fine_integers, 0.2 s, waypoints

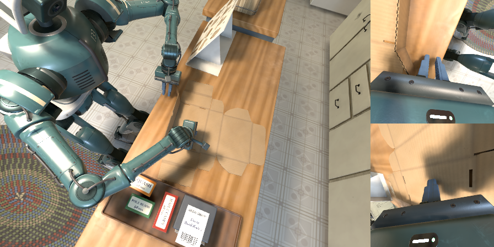R 536 -11 17, 21 56 -80, 10 -83 -55, 0. L 349 139 30, 2 -26 -96, -100 -7 0, 16. Base. Camera 543 -373 762, -7 46 -88, 95 31 9
53577,-1131,1681,-25326,-521,-3055,0,34856,13943,3002,21581,-20047,2908,1608,0,0,0

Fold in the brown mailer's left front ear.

53058,-994,590,-25459,-546,-2766,0,37617,16703,2702,21602,-20041,2916,1608,-20,3,2
